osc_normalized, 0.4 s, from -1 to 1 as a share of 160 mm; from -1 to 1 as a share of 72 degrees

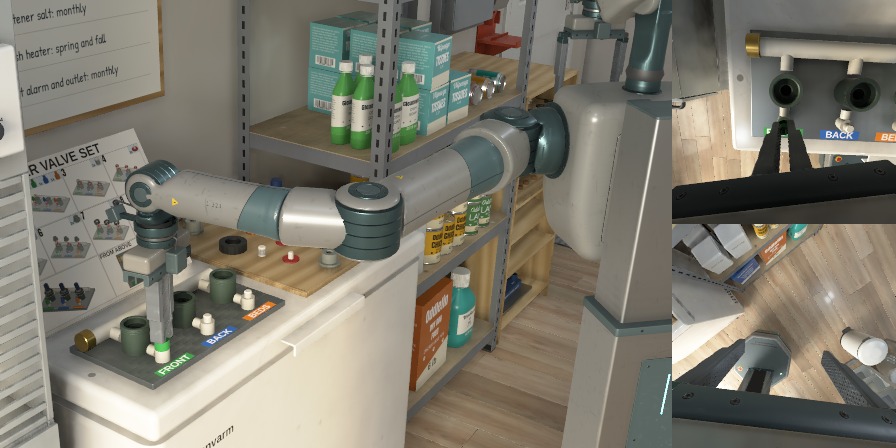R 503 -139 1162, 0 0 -100, 0 -100 0, 128. L -35 870 916, 0 0 -100, 82 -57 0, 12. Base. Camera -1382 915 1691, 89 -22 -40, -23 -97 4

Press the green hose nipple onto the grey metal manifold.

[-0.001, -0.005, 0.000, 0.000, 0.000, 0.000, -1.00, 0.001, -0.004, 0.031, 0.000, 0.000, 0.000, 0.58, 0.000, 0.000, 0.000]
